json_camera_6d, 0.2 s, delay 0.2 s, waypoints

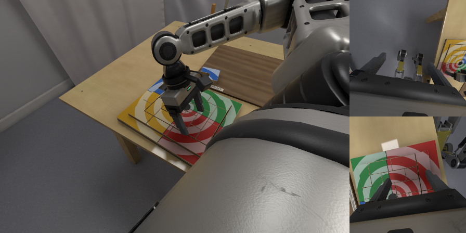R 52 7 448, 34 74 58, -53 66 -53, 91. L -327 7 149, 0 62 78, 70 -56 44, 110. Base. Head -46 52. Camera 1188, 0 -62 -78
{"right": {"position": [0.052, 0.007, 0.448], "rotation": [0.776, 0.129, -0.618, -0.531, 0.663, -0.528], "gripper": 0.091}, "left": {"position": [-0.327, 0.007, 0.149], "rotation": [-0.717, -0.546, 0.433, 0.697, -0.562, 0.445], "gripper": 0.110}, "base": [0.000, 0.000, 0.000], "head": [-0.798, 0.900]}

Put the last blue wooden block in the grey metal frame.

{"right": {"position": [0.094, -0.079, 0.510], "rotation": [0.856, 0.187, -0.482, -0.462, 0.694, -0.552], "gripper": 0.091}, "left": {"position": [-0.327, 0.007, 0.148], "rotation": [-0.717, -0.546, 0.433, 0.697, -0.562, 0.445], "gripper": 0.110}, "base": [0.000, 0.000, 0.000], "head": [-0.796, 0.899]}
